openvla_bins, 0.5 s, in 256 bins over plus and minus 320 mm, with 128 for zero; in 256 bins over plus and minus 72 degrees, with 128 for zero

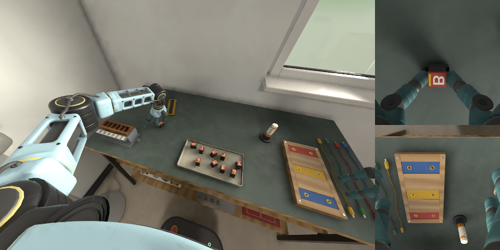R 440 156 276, 0 67 74, -95 -22 20, 112, tips 19 -66 131, 19 66 131, -19 66 131, -19 -66 131. L -173 -25 756, -16 55 82, 65 -57 51, 112, tips 19 92 115, 19 -92 115, -19 -17 134, -19 16 134. Base. Head 17 48. Camera 1362, 0 -67 -74

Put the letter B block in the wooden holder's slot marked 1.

128 128 128 128 128 128 255 128 128 128 128 128 128 128 128 128 128 128 128 111 112 97 127 122 121 255 128 128 128 128 128 128 128 128 128 128 128 128 128 128 128 128 128
